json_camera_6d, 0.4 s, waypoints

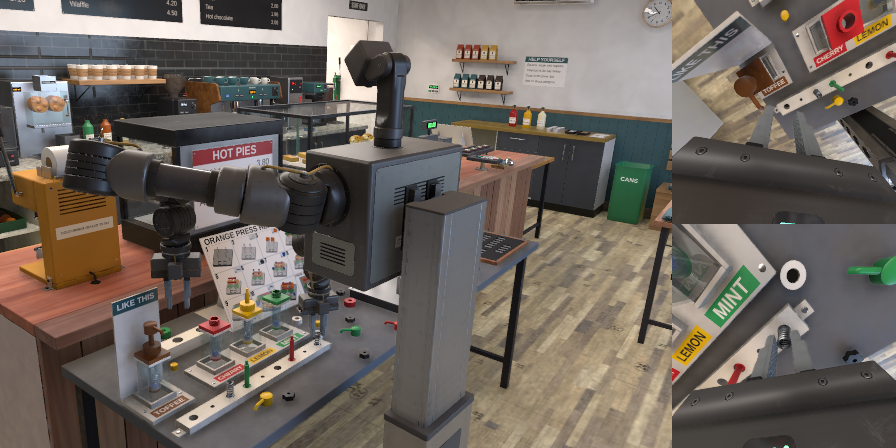R -55 322 1677, -4 96 29, 92 -8 39, 20. L -377 188 1342, -4 96 29, 98 -1 18, 28. Base. Camera 856, 3 -96 -29
{"right": {"position": [-0.055, 0.322, 1.677], "rotation": [-0.395, -0.280, 0.875, 0.918, -0.083, 0.388], "gripper": 0.020}, "left": {"position": [-0.377, 0.188, 1.342], "rotation": [-0.176, -0.290, 0.941, 0.984, -0.013, 0.180], "gripper": 0.028}, "base": [0.000, 0.000, 0.000]}

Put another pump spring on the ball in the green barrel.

{"right": {"position": [-0.055, 0.316, 1.675], "rotation": [-0.394, -0.280, 0.875, 0.918, -0.083, 0.387], "gripper": 0.014}, "left": {"position": [-0.377, 0.188, 1.342], "rotation": [-0.176, -0.290, 0.941, 0.984, -0.013, 0.180], "gripper": 0.028}, "base": [0.000, 0.000, 0.000]}
